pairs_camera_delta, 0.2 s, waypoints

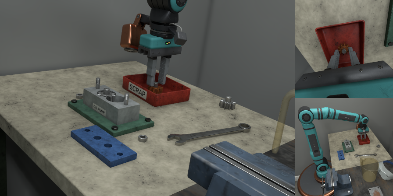R 24 -47 982, -11 93 35, -75 15 -64, 30. Camera 339, 11 -93 -35

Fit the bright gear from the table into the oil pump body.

position x=+17 y=-21 z=-12 rotation rx=+0.1 ry=+0.0 rz=+0.0
